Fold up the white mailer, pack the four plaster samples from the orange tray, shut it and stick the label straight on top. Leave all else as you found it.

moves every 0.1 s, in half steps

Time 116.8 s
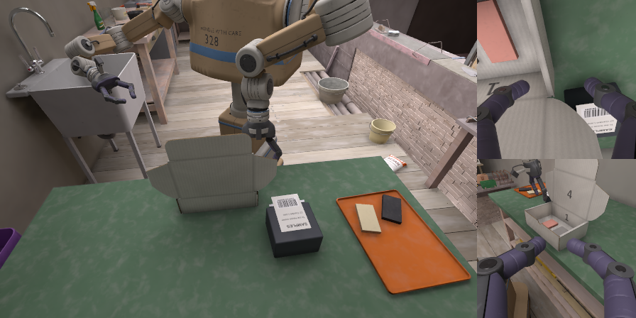C541 R403591438578525443441501419022t500480646i500519647e369569531 L514624383501597475600498496059t500538646i500463646e552527387

L623494473509518497500
L623496473509516497500
L621496472509516497500
L623498473509518497500
L621496472509518499500
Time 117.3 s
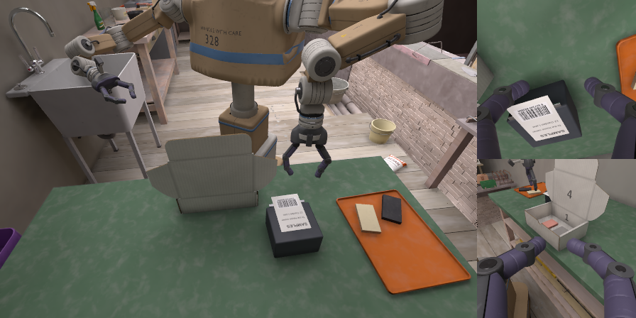C541 R403591438578525443441501419022t500480646i500519647e369568531 L545623375499599484598498480059t500538646i500463646e590530394

L621496474509516497500
L623496475509518497500
L621496474509518497500
L621496472507518496500
L621496472507518496500
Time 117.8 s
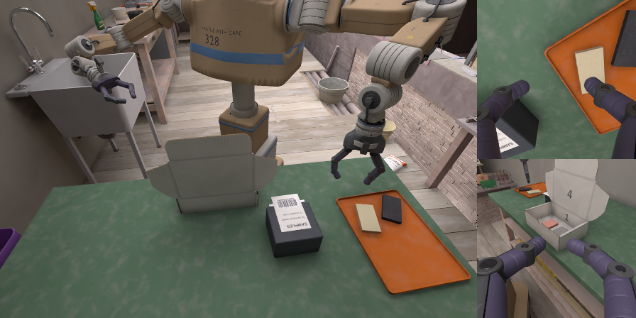C541 R403591438578525443441501419022t500480646i500519647e369568531 L577623368498600493594499465059t500538646i500463646e612537409

L621496472507518496500
L621496472507518496500
L615504474507516496500
L587540481506512495500
L554570487502508494500
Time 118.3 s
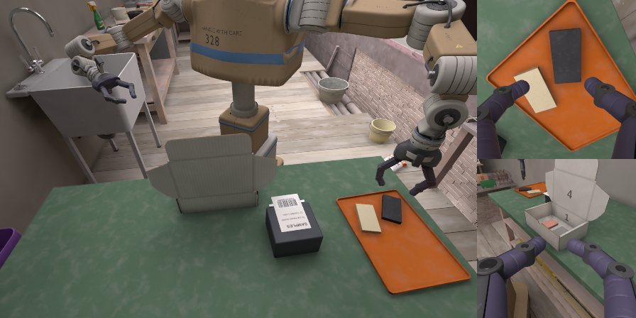C541 R403591438578525443441501419022t500480646i500519647e369568531 L604629363498600501588502453059t500538646i500463646e614539412

L525554493499506496500
L507520498
hold
hold
hold
hold
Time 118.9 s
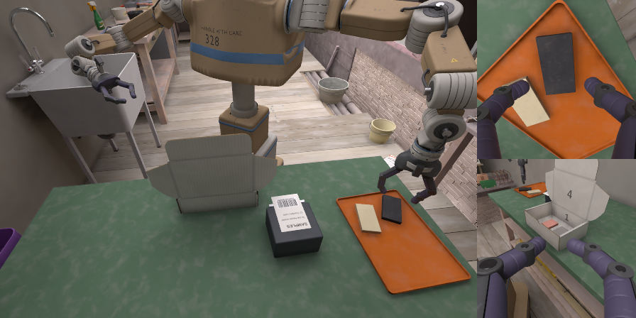C541 R403591438578525443441501419022t500480646i500519647e369568531 L606634362500600500587500451059t500538646i500463646e612540410

L498498501
L498498501
hold
L499496502
hold
hold
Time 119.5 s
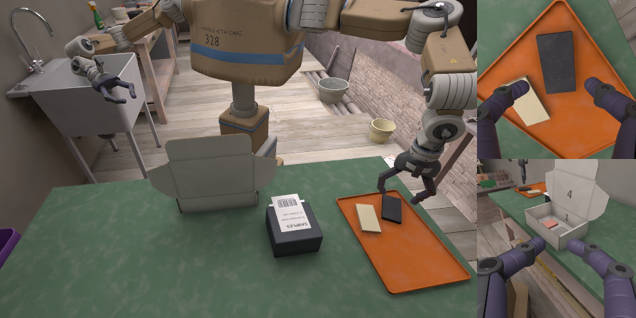C541 R403591438578525443441501419022t500480646i500519647e369568531 L606634361500600500587500451059t500538646i500463646e612540410

L501546502500492500500e484518483
L503588503500484500500t500495500i500505500e474534475
L503576505500488500500
L501532504t500495500
L501508504t500495500i500505500
